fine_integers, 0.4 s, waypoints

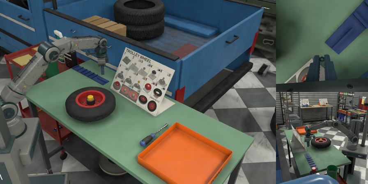R 451 -521 992, 0 -1 -100, 100 0 0, 9. Base. Camera -1163 -579 1939, 82 -9 -57, -10 -99 1
45093,-52114,99195,22211,22122,-88,893,0,0,0

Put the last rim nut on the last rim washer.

36014,-49769,101022,13471,28244,-45,0,2,-2,1
